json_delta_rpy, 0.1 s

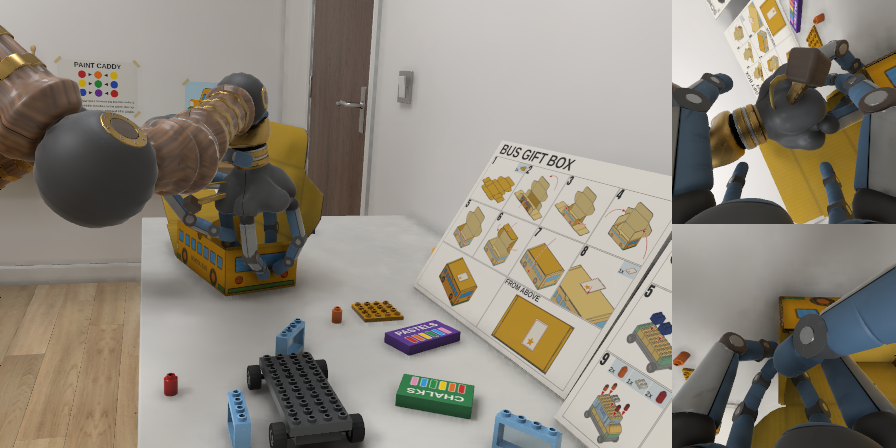R 669 -187 42, 21 5 -98, 66 73 18, 12, tips 0 -22 175, 14 0 174, 2 10 174, -20 -3 175. L 631 -163 196, 85 -49 -21, -35 -22 -91, 185, tips 0 103 179, 102 0 179, 0 -102 179, -102 0 179. Base. Camera 191 -1131 371, 53 82 -23, 84 -53 6

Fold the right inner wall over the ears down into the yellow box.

{"right": {"grip": 0.00, "index": {"index_x": -2.0, "index_y": 0.0, "index_z": -1.1}}}
